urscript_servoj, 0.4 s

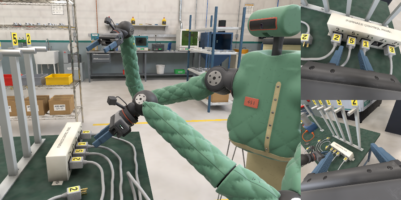R joints 19 65 39 125 -103 90 13, 567 -609 385, 89 12 -43, 14 -99 2, 110. L joints 65 4 -64 101 -150 79 44, 769 -310 93, 63 -48 -62, -60 -80 0, 44. Torso joints 479. Camera 1159 347 433, -68 -69 -25, -72 70 1
servoj([0.3254, 1.1306, 0.6749, 2.1758, -1.8042, 1.5631, 0.2203]) # right
rq_move(0) # right
servoj([1.1386, 0.0645, -1.1182, 1.7676, -2.6170, 1.3803, 0.7623]) # left
rq_move(153) # left
set_torso([0.479])

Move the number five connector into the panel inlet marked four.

servoj([1.1230, 0.0319, -1.1411, 1.6655, -2.6477, 1.3073, 0.7463]) # left
